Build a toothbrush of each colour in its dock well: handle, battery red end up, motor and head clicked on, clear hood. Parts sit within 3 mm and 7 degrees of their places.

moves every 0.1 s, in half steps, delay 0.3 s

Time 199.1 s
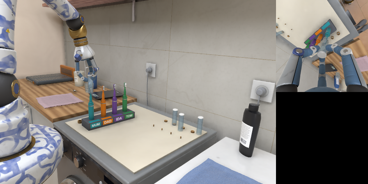C515 R446549486520597512416511554019t500485645i517510645m485509645e407455410

R500524500
R499522498
R500520500
R502518499
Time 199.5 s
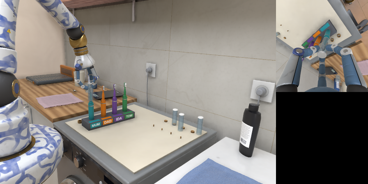C515 R446557486520597512416511554019t500485645i517510645m485509645e406456414

R502520499t500521488i471484479m528485480
R500520500t500524485i468482475m531483476
R500510500t500528481i466480473m534480472
R500498500t500529480i465480472m535480471
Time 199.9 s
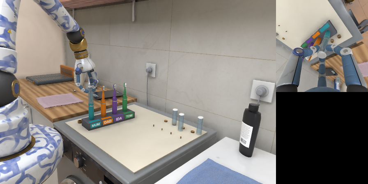C515 R446559487520597513416510554019t500485645i516510645m485509645e406456415

R501496497
Ri465480471
Rt500527483i467481474m533481474
Rt500521487i473484481m527484481
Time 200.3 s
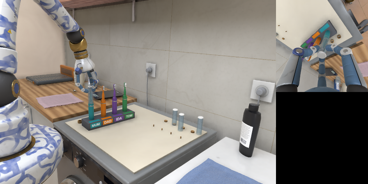C515 R446559486520597512416511554018t500485645i516510645m485509644e406456415

Rt500516492i479488488m520488488
Rt500506498i492496497m507496497
Rt500500499i499500500m501500500
Rt500499500i501500500m500501500
Rt500499499i501500499m499501499
Rt500499499i501501499m499501499
